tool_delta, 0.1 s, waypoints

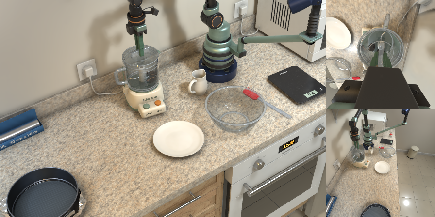R -137 1051 1541, 1 100 1, -48 0 88, 13. Camera 2212, -3 66 75, 100 4 0

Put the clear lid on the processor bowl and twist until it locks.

R500500503500500499487
